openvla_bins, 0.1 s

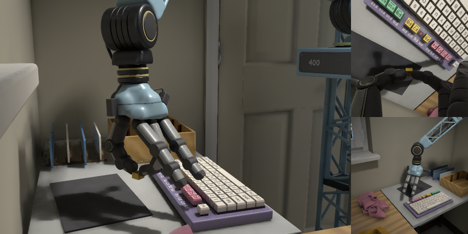R -72 109 710, 4 99 14, 78 5 -62, 10, tips 0 -19 158, 30 122 159, 0 15 160, -30 126 156. Base. Camera 306, 0 -98 -18

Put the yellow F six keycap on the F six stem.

139 127 135 127 97 122 0 128 128 128 128 128 128 128 128 128 128 128 128 128 128 128
